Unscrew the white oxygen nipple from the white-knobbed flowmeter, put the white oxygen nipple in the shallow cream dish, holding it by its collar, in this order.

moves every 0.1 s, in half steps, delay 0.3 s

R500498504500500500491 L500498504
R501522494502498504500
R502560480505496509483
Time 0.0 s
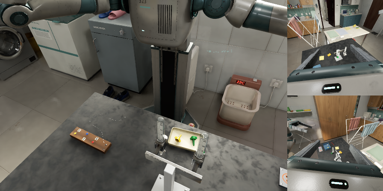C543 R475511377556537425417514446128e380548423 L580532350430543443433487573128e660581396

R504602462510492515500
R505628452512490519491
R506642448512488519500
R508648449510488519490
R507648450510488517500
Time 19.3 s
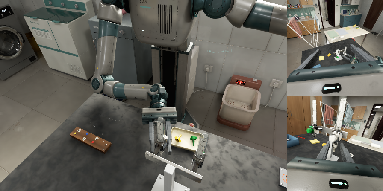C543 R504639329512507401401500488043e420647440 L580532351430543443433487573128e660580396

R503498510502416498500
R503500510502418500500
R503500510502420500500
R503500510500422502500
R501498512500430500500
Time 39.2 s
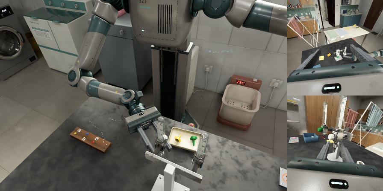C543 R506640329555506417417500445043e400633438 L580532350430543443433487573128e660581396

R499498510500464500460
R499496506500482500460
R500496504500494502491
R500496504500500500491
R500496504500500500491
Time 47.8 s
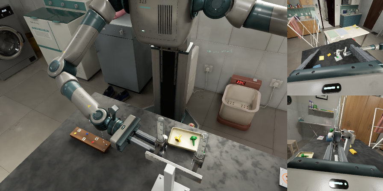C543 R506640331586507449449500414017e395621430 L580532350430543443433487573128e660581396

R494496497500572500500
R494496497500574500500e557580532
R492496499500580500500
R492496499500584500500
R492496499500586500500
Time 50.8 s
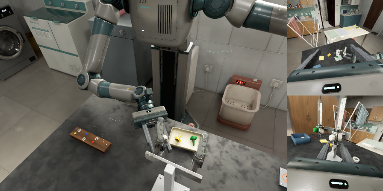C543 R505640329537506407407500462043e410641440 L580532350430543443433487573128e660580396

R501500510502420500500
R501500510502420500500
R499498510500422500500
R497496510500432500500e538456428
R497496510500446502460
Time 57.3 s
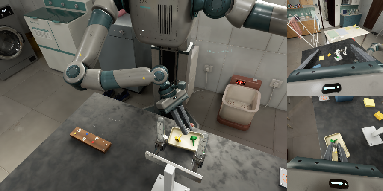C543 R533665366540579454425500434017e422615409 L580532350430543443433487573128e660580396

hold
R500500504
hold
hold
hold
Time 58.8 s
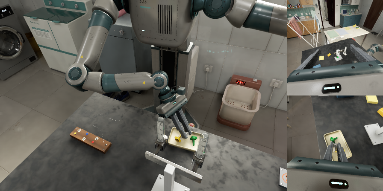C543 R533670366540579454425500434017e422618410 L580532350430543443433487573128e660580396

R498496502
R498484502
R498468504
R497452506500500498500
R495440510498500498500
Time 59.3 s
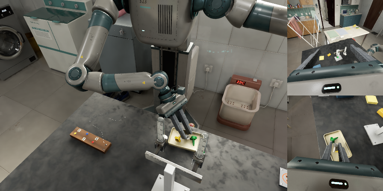C543 R533670366540579453425500434024e422617410 L580532350430543443433487573128e660580396

R491428513496500496500e483474492
R484416518494500495540e479472494
R477406526493500493540
R472400533491500493537
R468402537489500491500
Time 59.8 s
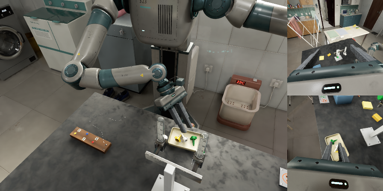C543 R532657368542577452425500434033e419612408 L580532350429543443433487573128e660580396

R470412537489500491500
R477440528
hold
hold
hold
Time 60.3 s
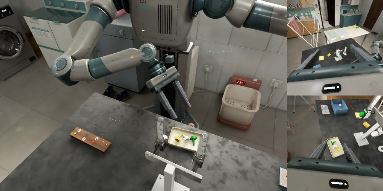C543 R526638374547571447425500434070e411605409 L580532351429543443433487573128e660581396

hold
hold
hold
hold
hold
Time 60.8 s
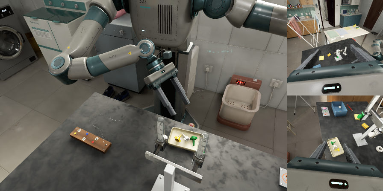C543 R526637375547571447425500434070e411605408 L580532350430543443433487573128e660581396

hold
hold
hold
hold
hold
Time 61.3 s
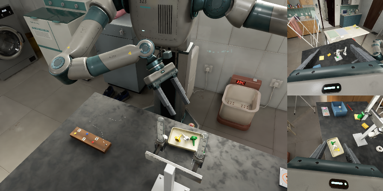C543 R526637375547571447425500434070e411605409 L580532350430543443433487573128e660580396

done
